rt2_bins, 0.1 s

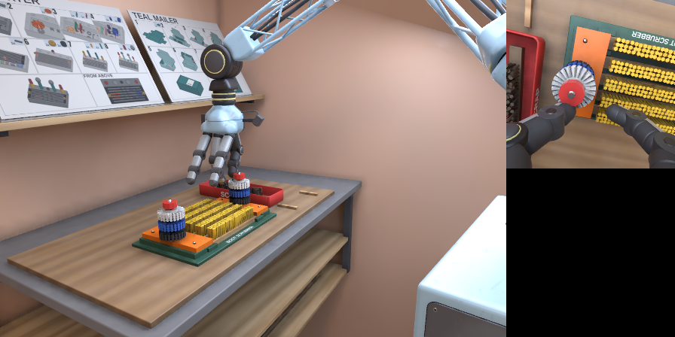R 768 -92 130, 0 0 -100, -32 95 0, 35, tips 0 -30 175, 30 125 157, 0 29 178, -30 124 157. Camera 67 575 376, 66 -72 -24, -74 -67 -2

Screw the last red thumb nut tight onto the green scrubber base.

0 125 123 128 128 128 128 193 128 127 128 128 128 128 128 128 128 128 128 128
